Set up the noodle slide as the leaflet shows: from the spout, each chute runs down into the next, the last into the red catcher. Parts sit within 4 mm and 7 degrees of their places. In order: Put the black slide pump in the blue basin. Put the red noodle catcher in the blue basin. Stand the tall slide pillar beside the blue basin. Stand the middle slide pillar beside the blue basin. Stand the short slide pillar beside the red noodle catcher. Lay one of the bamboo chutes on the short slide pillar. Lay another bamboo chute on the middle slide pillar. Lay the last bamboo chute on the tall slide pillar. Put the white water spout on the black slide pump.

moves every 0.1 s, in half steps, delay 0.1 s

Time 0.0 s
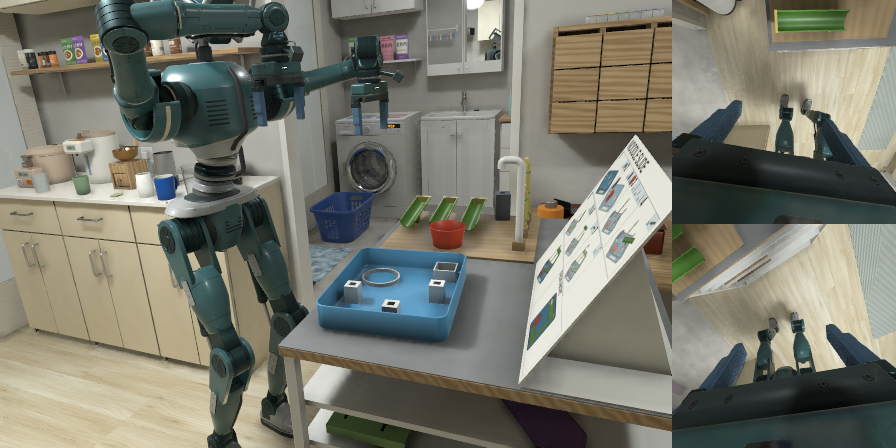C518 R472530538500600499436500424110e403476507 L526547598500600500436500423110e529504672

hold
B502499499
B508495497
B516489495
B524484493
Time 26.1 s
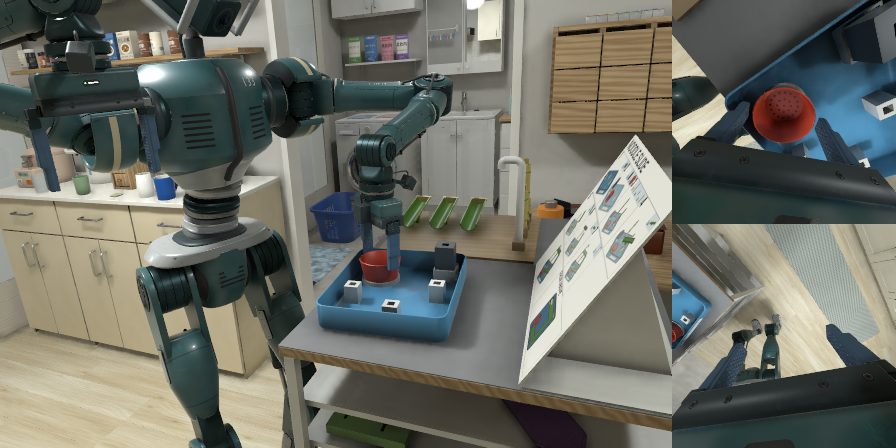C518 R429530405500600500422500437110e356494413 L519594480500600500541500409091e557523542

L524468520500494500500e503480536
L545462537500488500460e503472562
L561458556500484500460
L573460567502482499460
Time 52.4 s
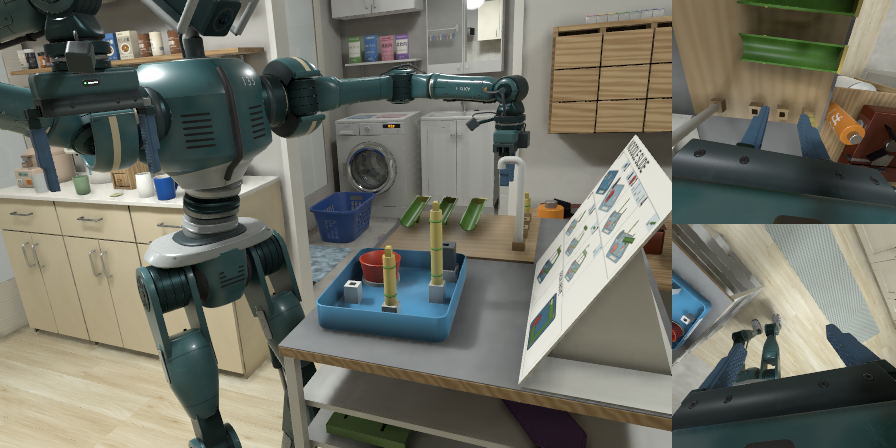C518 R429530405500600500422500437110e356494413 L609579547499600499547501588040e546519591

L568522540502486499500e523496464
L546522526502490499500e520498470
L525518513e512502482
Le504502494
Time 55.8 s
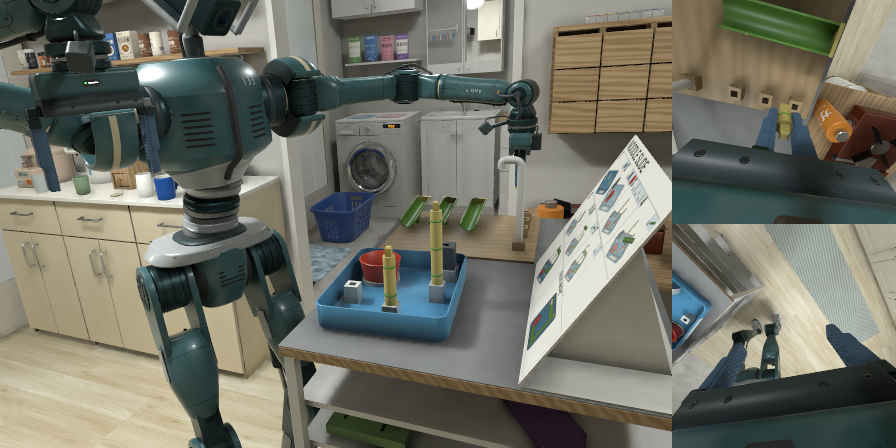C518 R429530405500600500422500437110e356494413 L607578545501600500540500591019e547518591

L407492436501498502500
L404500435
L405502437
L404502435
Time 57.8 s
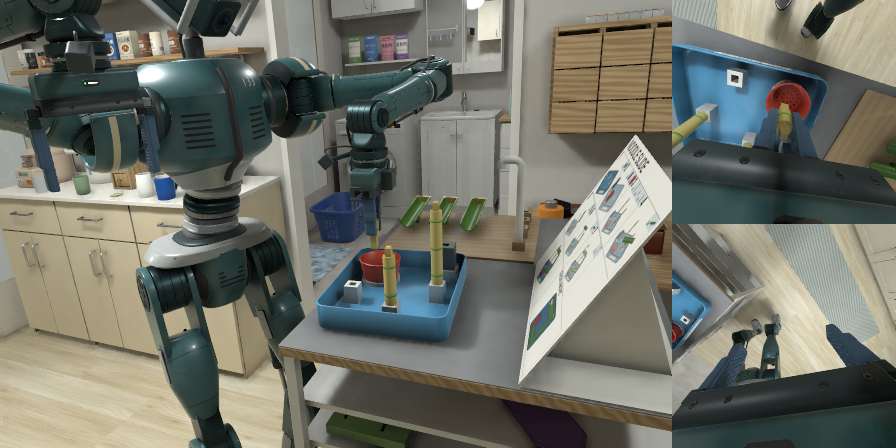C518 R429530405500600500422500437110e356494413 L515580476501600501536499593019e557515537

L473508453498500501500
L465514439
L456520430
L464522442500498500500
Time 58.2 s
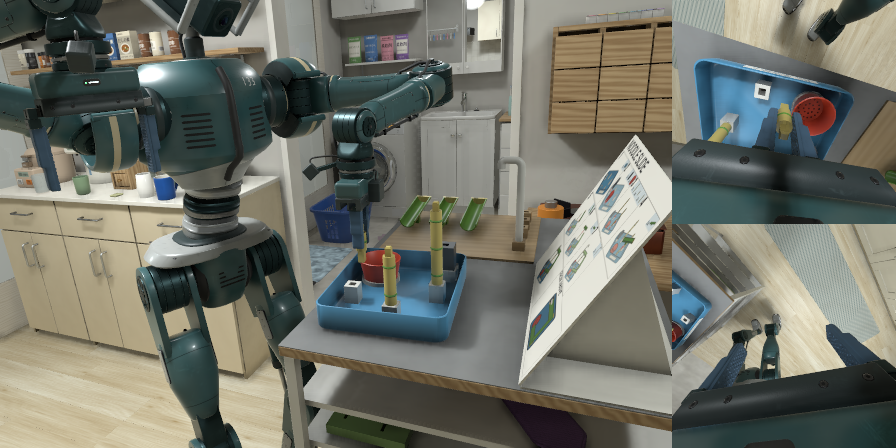C518 R429530405500600500422500437110e356494413 L507583464501600501536499593019e553517522

L477520462
L491512484
hold
hold
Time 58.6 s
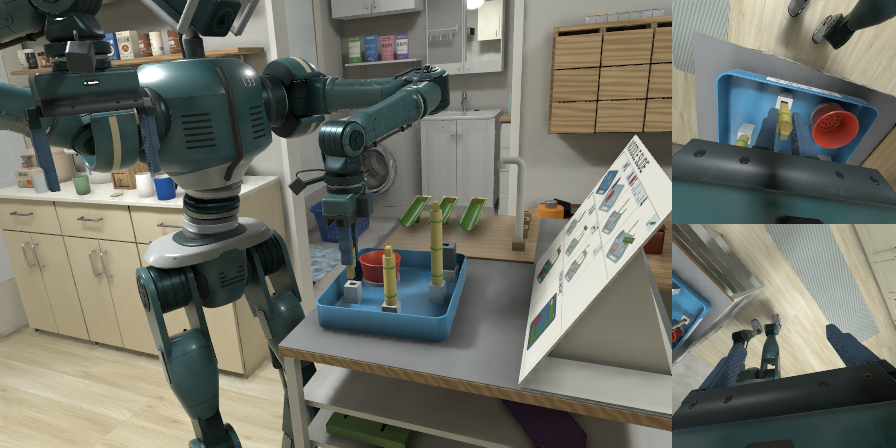C518 R429530405500600500422500437110e356494413 L504586459500600500535499594019e550519516

hold
L502506499
L502510499
L500512500
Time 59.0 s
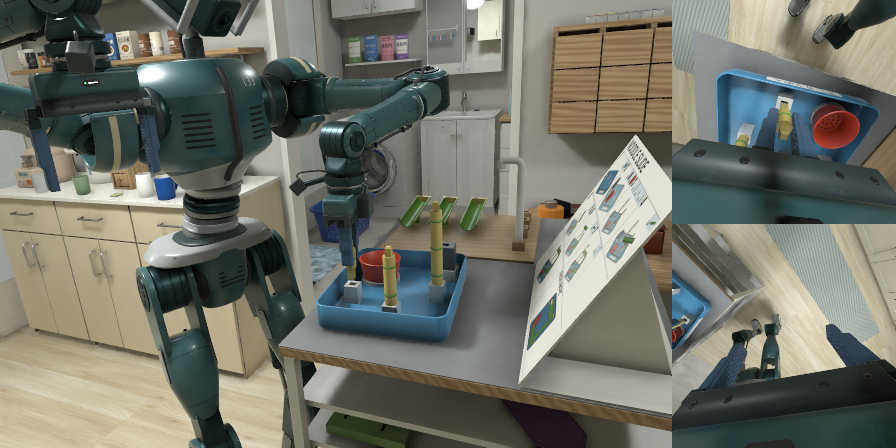C518 R429530405500600500422500437110e356494413 L504587459500600500535499594019e550519516

L500510500
L500508500
hold
hold
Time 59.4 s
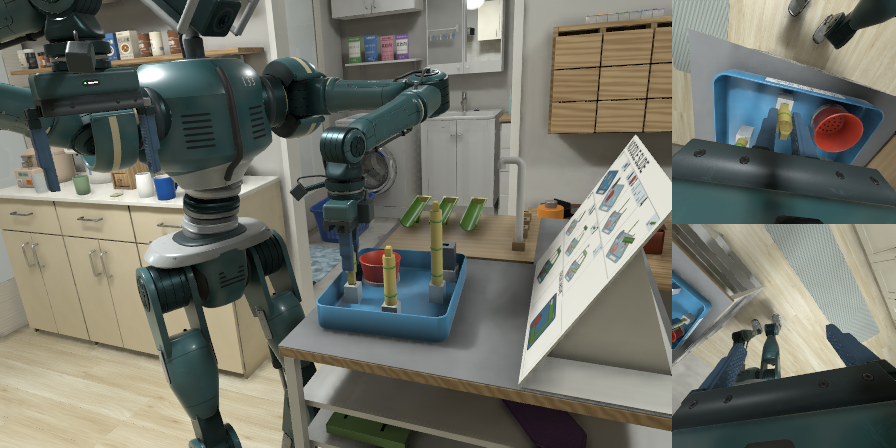C518 R429530405500600500422500437110e356494413 L504588459500600500535499594019e550520516

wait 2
L503500501
L503502501e500494500
L501508502
L500510500
L500512500
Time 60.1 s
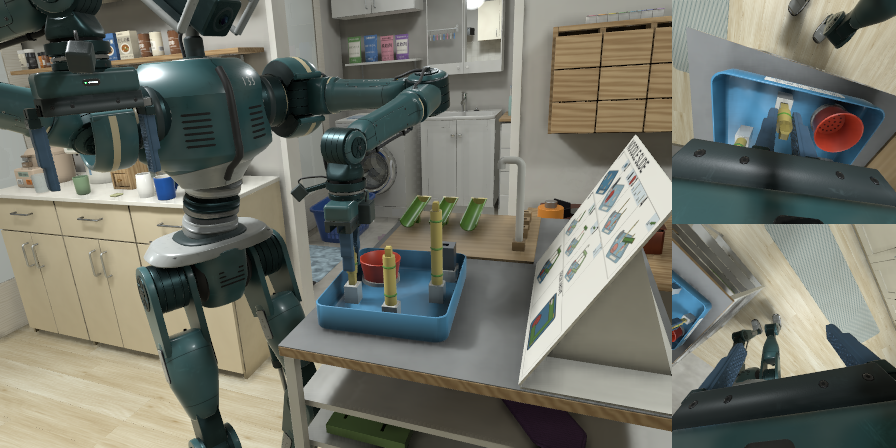C518 R429530405500600500422500437110e356494413 L504589459500600500535500593019e550520516

L500512500
L500510500
L500510500
L500510500
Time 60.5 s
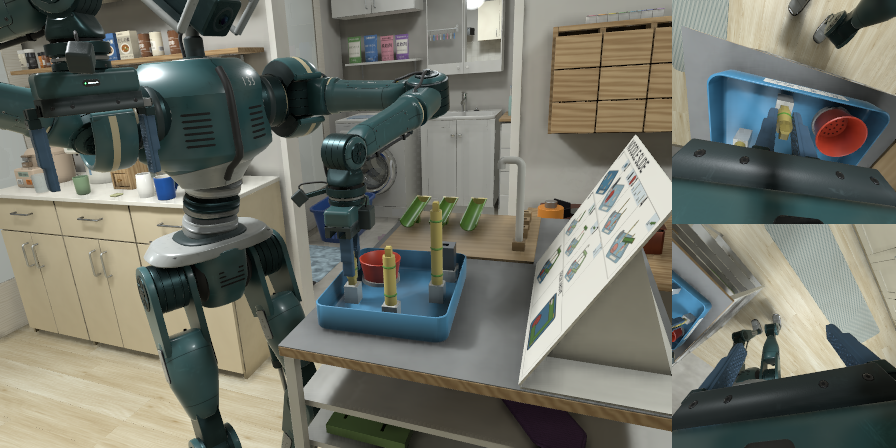C518 R429530405500600500422500437110e356494413 L504591459500600500535499594019e550521516

L500510500
L500510500
L500510500
L500510500
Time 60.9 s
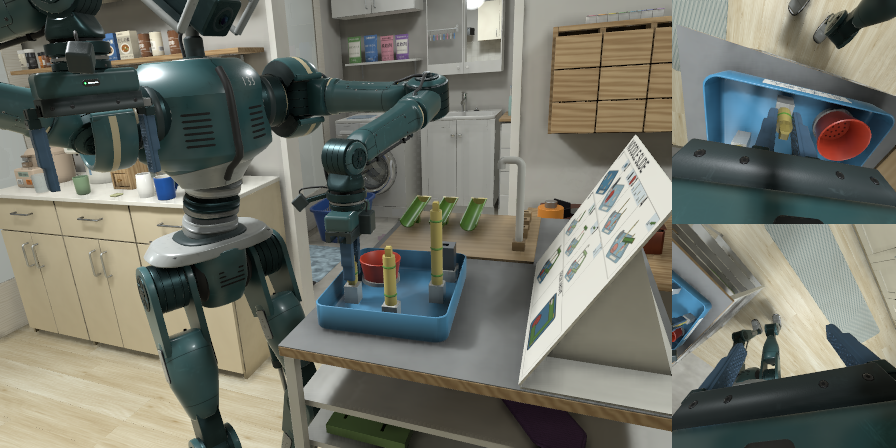C518 R429530405500600500422500437110e356494413 L504594459500600500535499594019e550522516

L500508500
hold
hold
L500500500
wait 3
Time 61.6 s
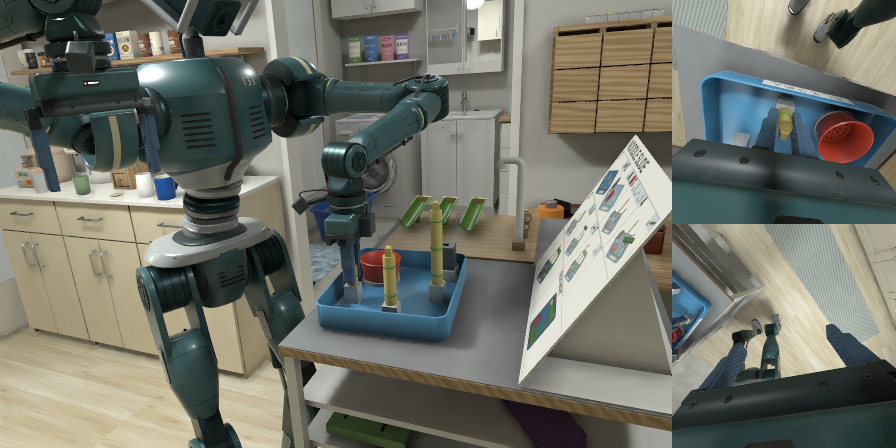C518 R429530405500600500422500437110e356494413 L504594459501600500535499594019e550523516

L500500500500500500512
hold
hold
hold
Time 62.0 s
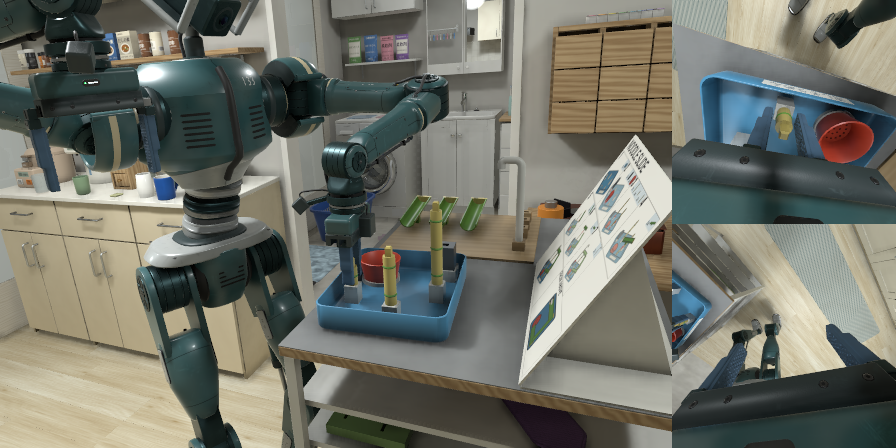C518 R429530405500600500422500437110e356494413 L504594459501600500535499594031e550523516

hold
L500496500
L501492502
L501480502
L500468500
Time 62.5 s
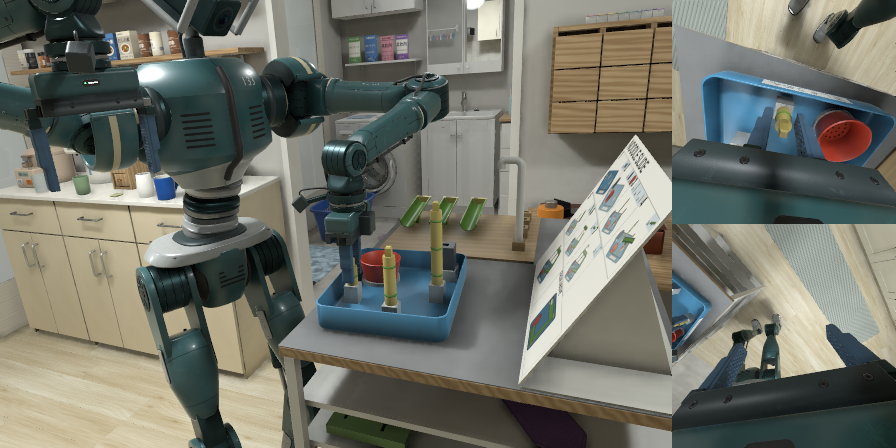C518 R429530405500600500422500437110e356494413 L504592459500600500535499593031e550521516

L500458500
L501452502
L513458510500496500500
L527474523500488500529
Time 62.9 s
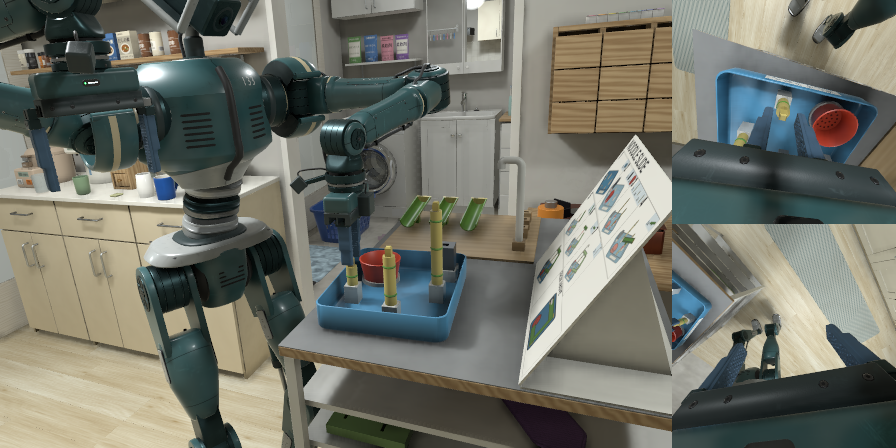C518 R429530405500600500422500437110e356494413 L506583460501600500533500594031e551517518

L545486539500480500500
L556494550500476500500
L551498543500478500500
L538500532500484500500
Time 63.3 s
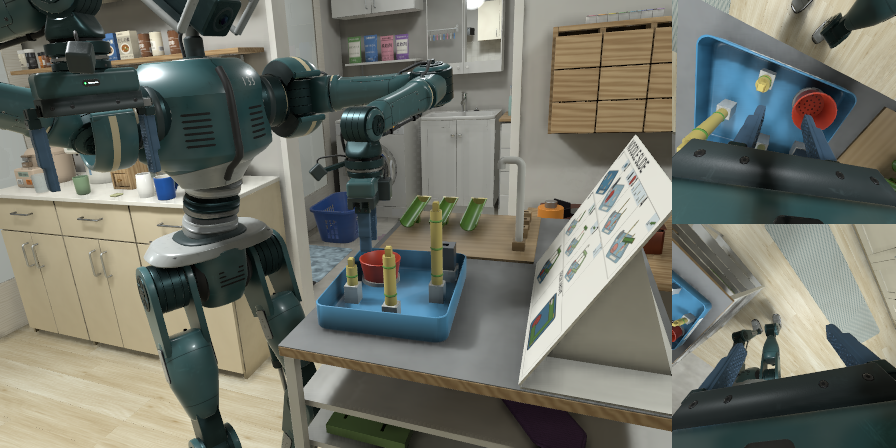C518 R429530405500600500422500437110e356494413 L517581469500600500518500598060e556516531

L535502535500482500500
L544502551502476499500e510494568
L550502570502470499500e509494586
L552502584500464500500
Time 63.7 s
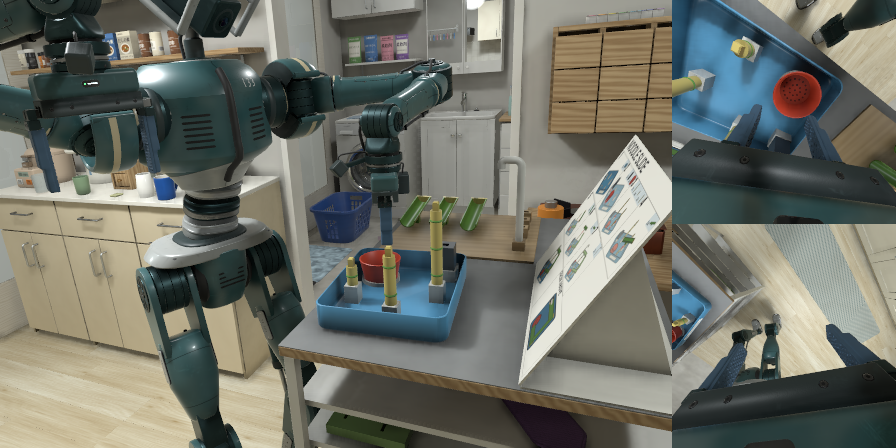C518 R429530405500600500422500437110e356494413 L526581481500600500499500600060e558516546

L547502593500462500500
L539504599503462501500
L532502599502460499500
L527502602502460499500
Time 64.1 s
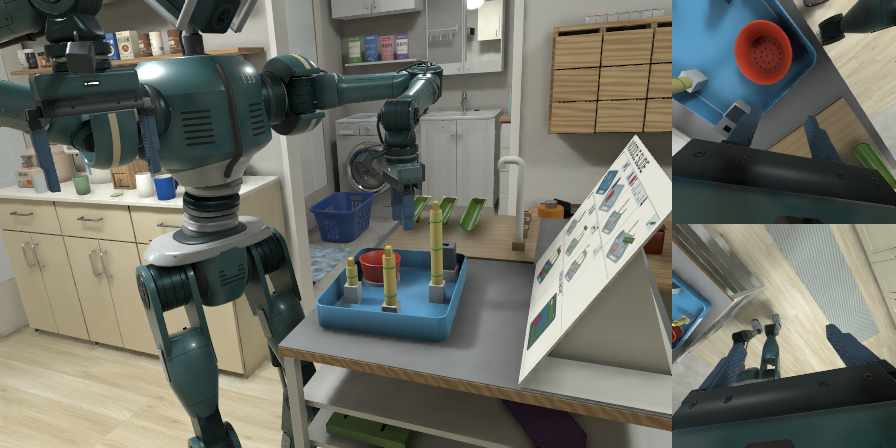C518 R429530405500600500422500437110e356493413 L534582499500600500473500596060e555517571

L523502603500462500500
L524502605500462500500
L524502605502460499500e427514612
L524502605502460499500e416516604
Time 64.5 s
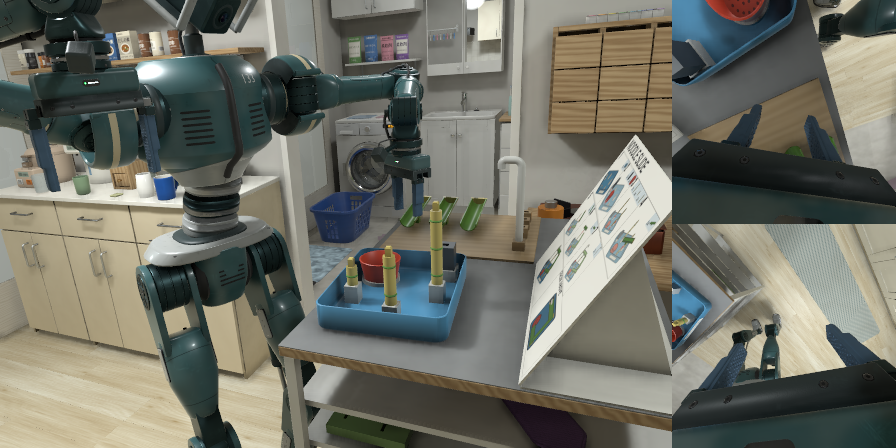C518 R429530405500600500422500437110e356493413 L540583522500600499447501585060e543519597

L523500603502462499500e408514594
L523500603502462499500e404514581
L523502603502462499500
L524504605502462499500
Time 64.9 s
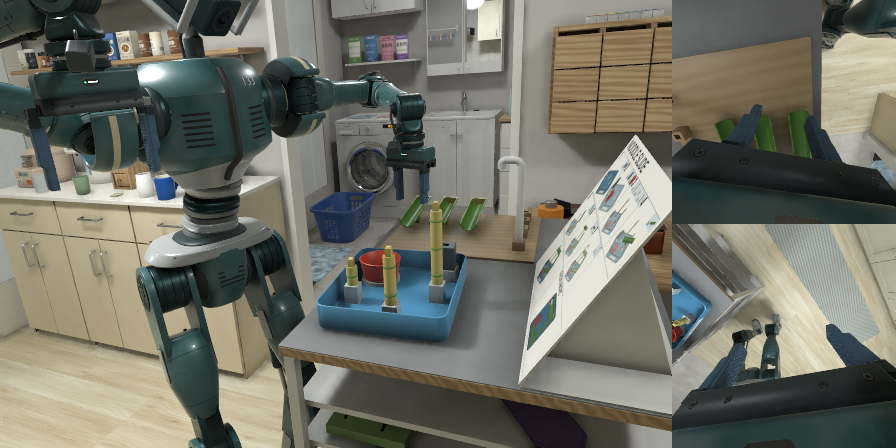C518 R429530405500600500422500437110e356493413 L545583546500600499423501564060e522522616

L522506602502462499500
L523508597500464500500
L517512575500472500500e438506523
L510516548502482499500
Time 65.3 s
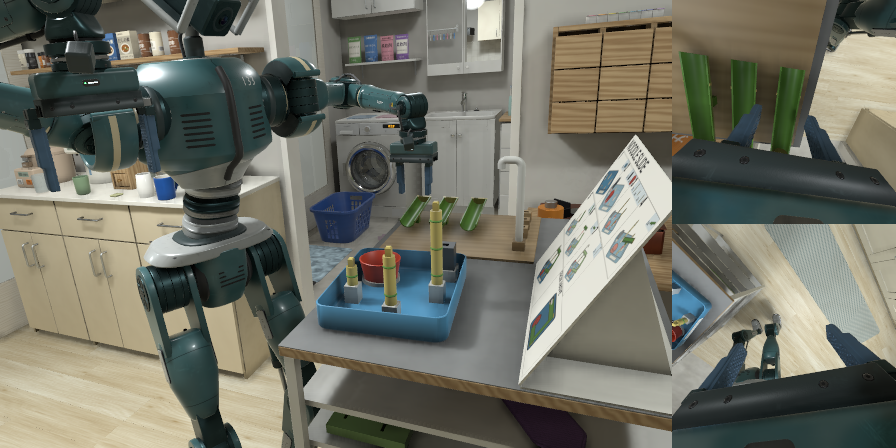C518 R429530405500600500422500437110e356494413 L550586564500600499410501544060e505522624

L506514524502490499500
hold
L501500502
hold
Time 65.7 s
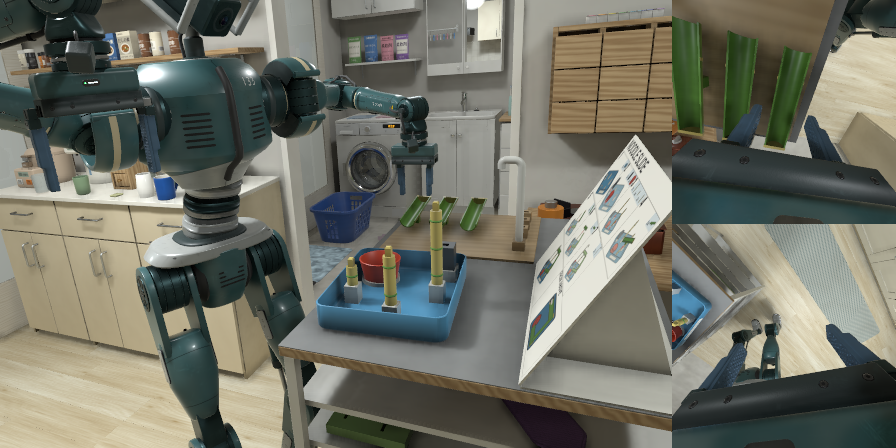C518 R429530405500600500422500437110e356494413 L550587566500600499409500541060e503522625

L500500500
L500510500
L500524500
L498540501
L500550500
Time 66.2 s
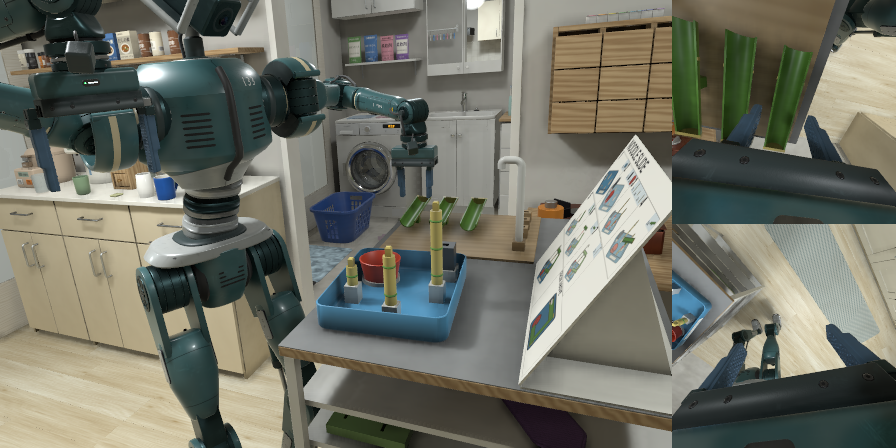C518 R429530405500600500422500437110e356494413 L550590566500600500409500541060e504522624

L500546500
L500534500e507508497
L498516501
L500506500498500501500
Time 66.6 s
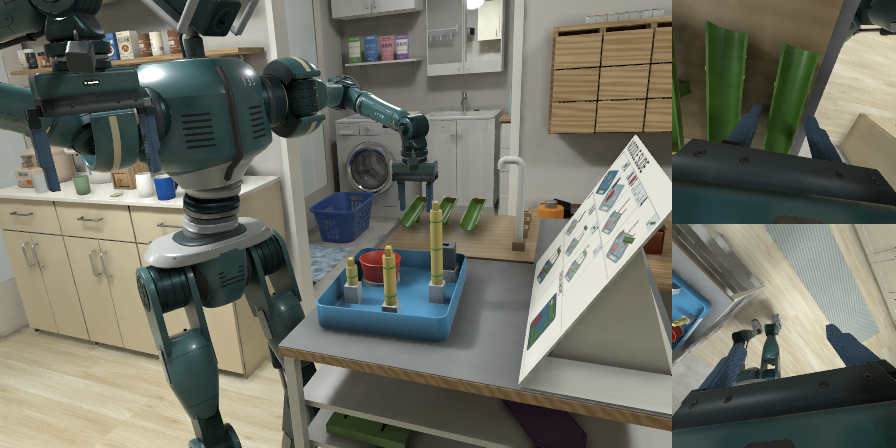C518 R429530405500600500422500437110e356493413 L550599566500600500409500541060e505523624

hold
L500500500500500500460
L500498500500500500460
L500498500500500500460
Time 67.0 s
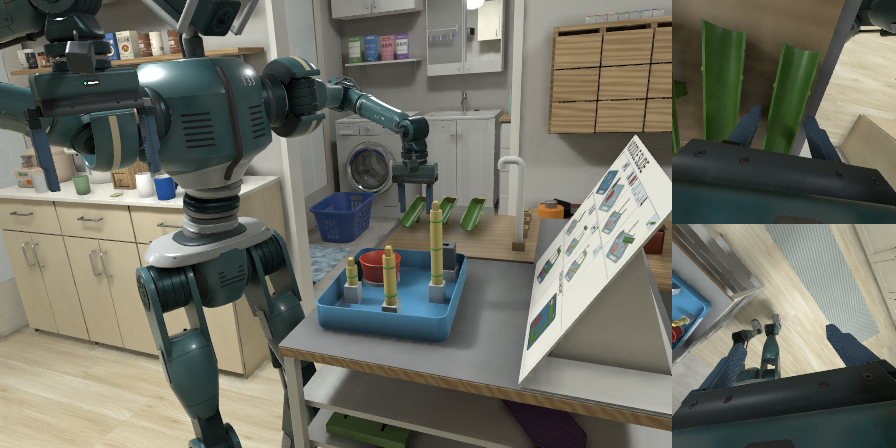C518 R429530405500600500422500437110e356494413 L550599566500600499409500541046e505523624

L500500500500500500460
L500500500500500500490
L500500500500500500490
L500500500500500500490
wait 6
L499502498
hold
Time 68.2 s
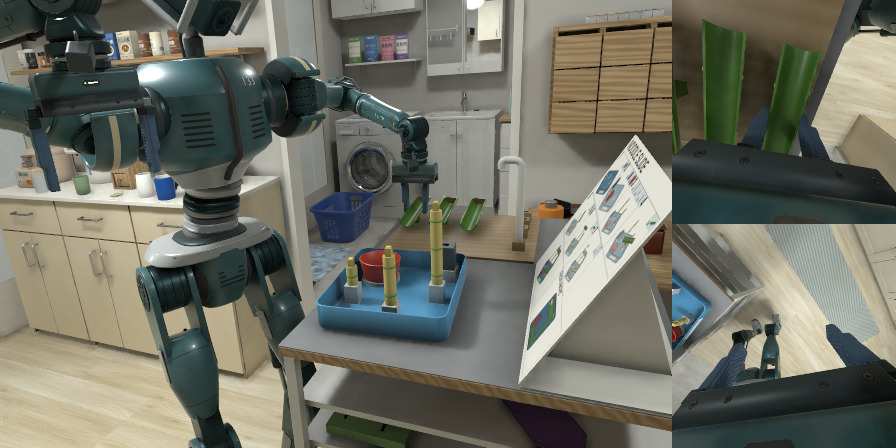C518 R429530405500600500422500437110e356493413 L550599566500600499409500541039e505523624

hold
L501494497
L499484498
L500474500
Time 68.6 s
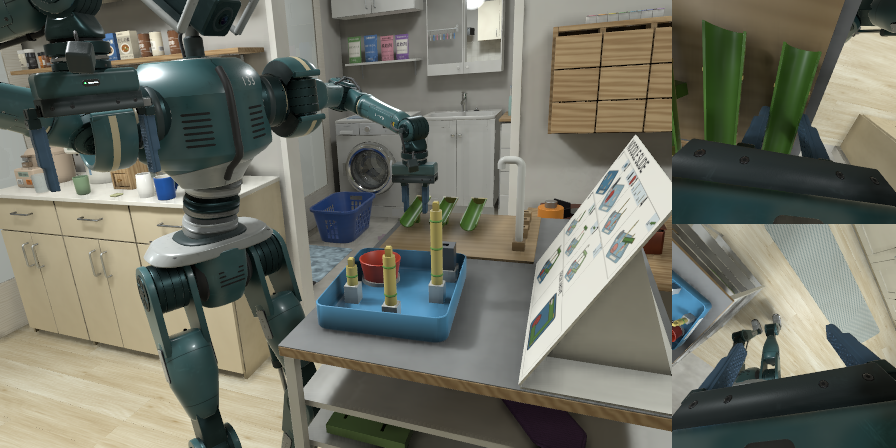C518 R429530405500600500422500437110e356494413 L550598566500600499409500541039e505523624

L498466496500502500500
L497458482500512500500
L495452467500524500500
L490460448500540500500e536502487
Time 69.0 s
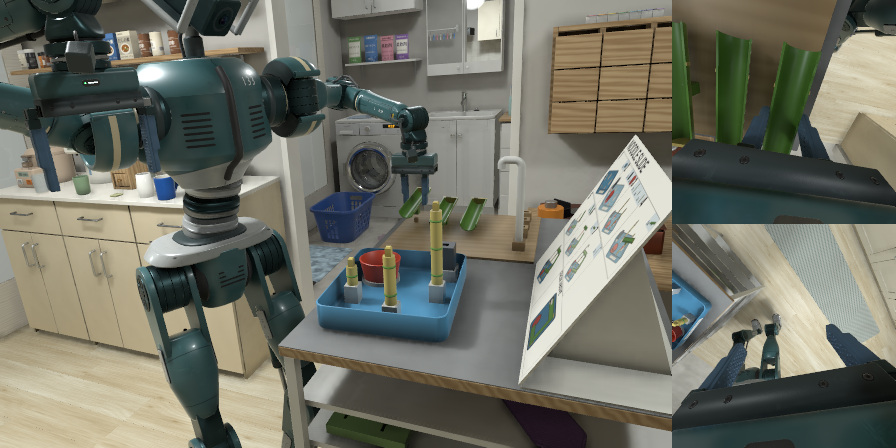C518 R429530405500600500422500437110e356493413 L550590564500600499412500547039e506521624

L485472435501550502500e552506480
L485480426501556502500
L484484424500558500500
L483488427498556501500
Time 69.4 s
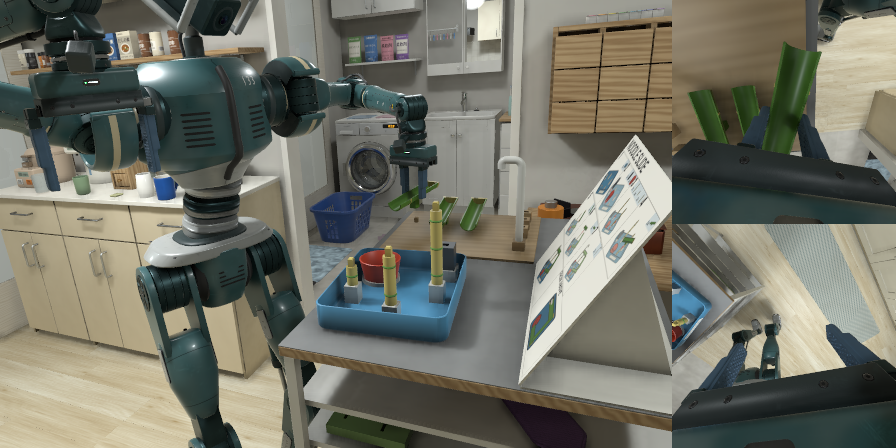C518 R429530405500600500422500437110e356493413 L546584550499600500435500576039e519521618

L483488427498556501500
L483488425498556501500
L483488425500556500500
L483486427500556500500
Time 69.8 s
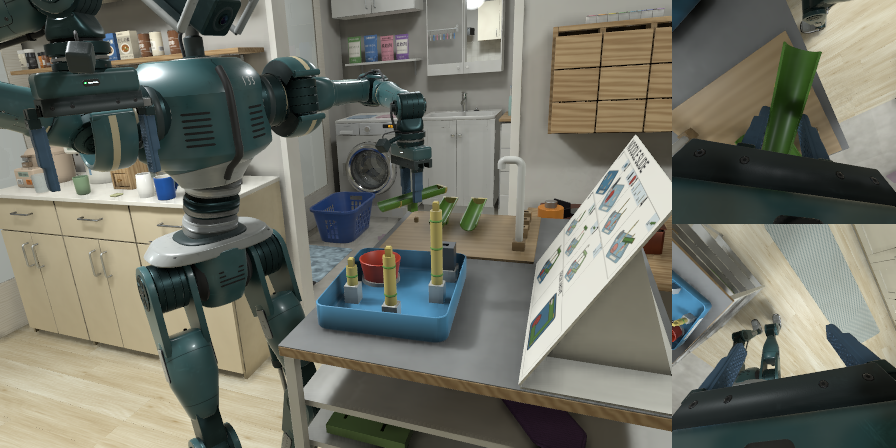C518 R429530405500600500422500437110e356493413 L542581532500600500477500597039e534520607

L485486426498556501500
L485488426498554501500
L485488426498556501500
L483488427500556500500
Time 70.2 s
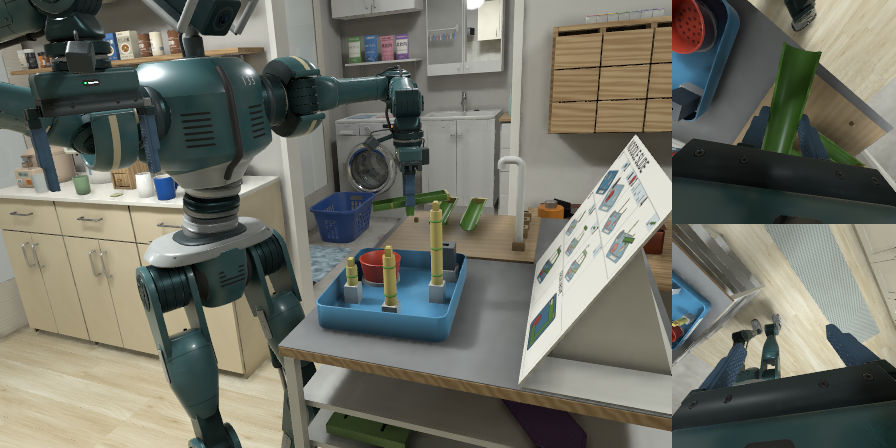C518 R429530405500600500422500437110e356493413 L538578516500600500519500598039e547518591

L483488427500556500500
Re500502500 L484486424498556501500e538484416
L483486427498556501500e530480419
L483486427500556500500
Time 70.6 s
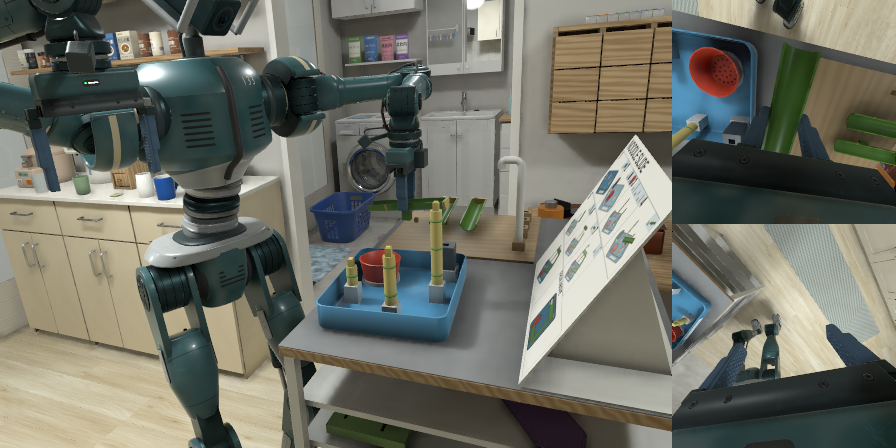C518 R429530405500600500422500437110e356494413 L535576502499600500553500585039e555515573

L480488428500556500500
L478490429498558501500
L472490431498556501500
L467492434498556501500
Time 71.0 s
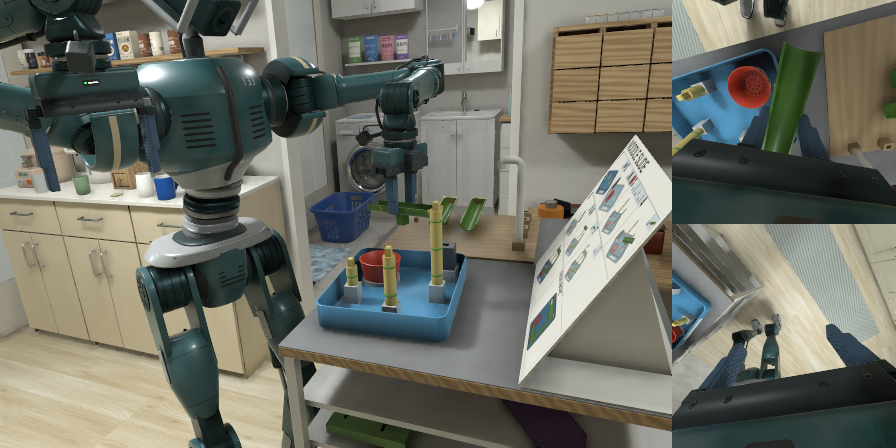C518 R429530405500600500422500437110e356494413 L530573487500600501583500555039e558513555

L462494433498556501500
L458494438498554501500
L456496445498550501500e493490429
L463498459498538501500
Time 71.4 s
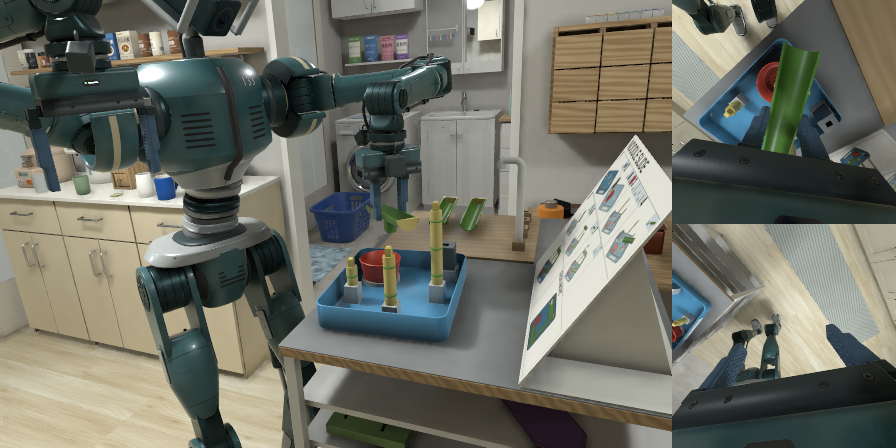C518 R429530405500600500422500437110e356493413 L520571472500600501599500513039e557512538

L470500472499528498500
L472502475500528500500
L467500469498532501500
L455502463498538501500
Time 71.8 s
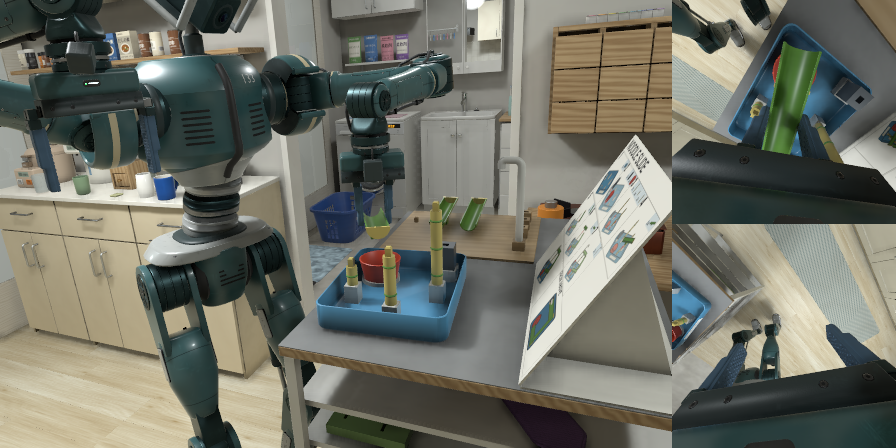C518 R429530405500600500422500437110e356493413 L515572467500600501600500494039e555512529

L451506458498542501500
L459512466500536500500
L473516477500524500500
L487512490
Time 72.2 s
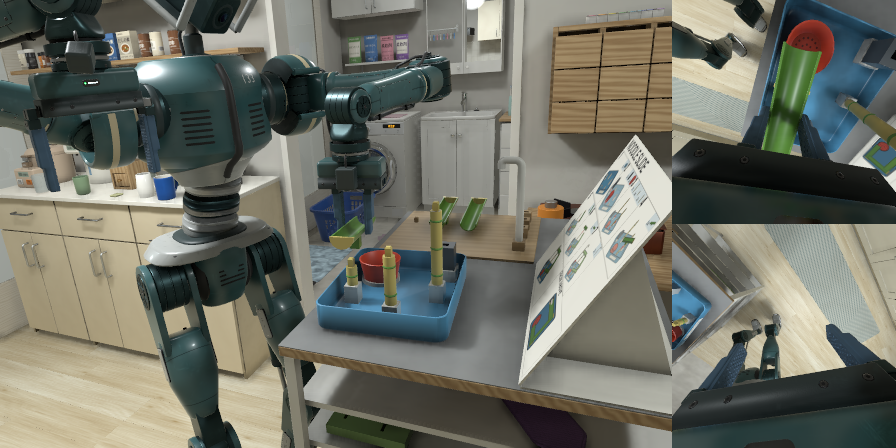C518 R429530405500600500422500437110e356493413 L505573459500600501594500467039e551513518

hold
L500500500498500501500
hold
hold
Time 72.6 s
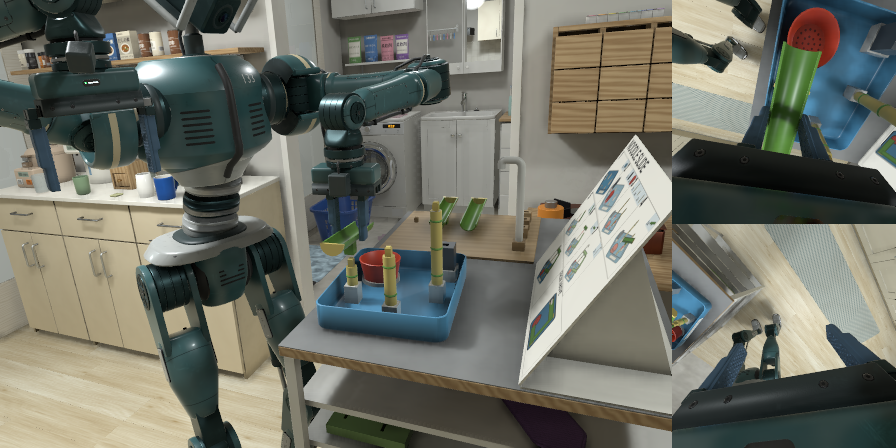C518 R429530405500600500422500437110e356493413 L504575459500600500593500464039e551514518

hold
L500502500
L501504502
L501506502
L501506502
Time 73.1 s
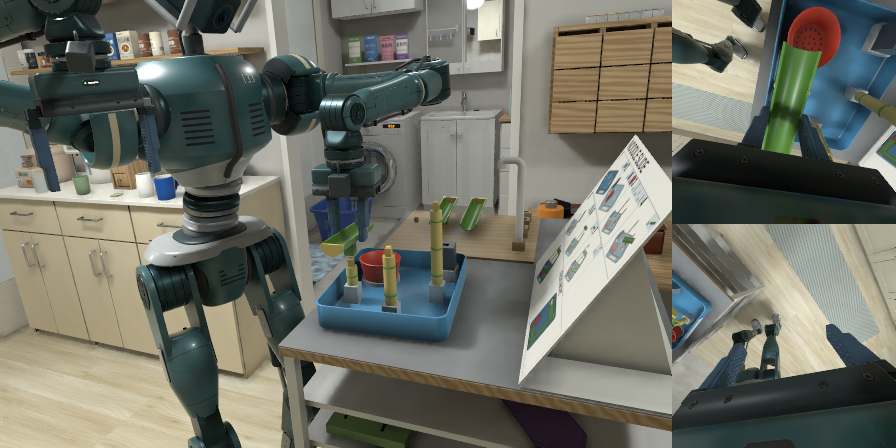C518 R429530405500600500422500437110e356493413 L504576459500600500593500464039e551514518

L501508502
L500510500
L500510500
L500510500
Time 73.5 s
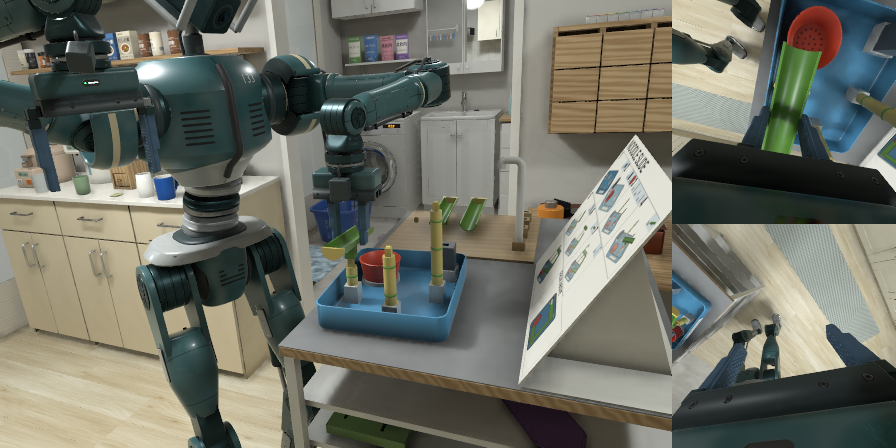C518 R429530405500600500422500437110e356493413 L505577459500600500593500464039e551515518

L500510500
L500510500
L500510500
L500510500
